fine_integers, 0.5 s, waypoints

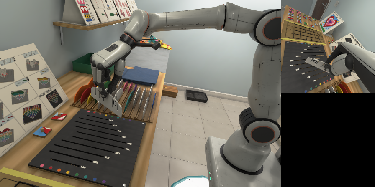R 643 103 988, 5 6 -100, 59 80 8, 0, tips 22 58 176, 24 77 178, 9 64 89, -14 60 80, -31 59 73. Base. Camera 407 641 1302, 17 -87 -46, -96 -25 12
64328,10339,98830,9761,29581,1166,0,2161,5757,17616,2396,7695,17799,896,6381,8930,-1401,6010,7958,-3093,5941,7253,0,0,0

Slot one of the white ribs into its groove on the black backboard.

64638,18527,98354,4202,31027,1338,0,2313,7215,17096,2602,6256,17248,893,6384,8921,-1420,6050,7919,-3020,5897,7305,61,82,0
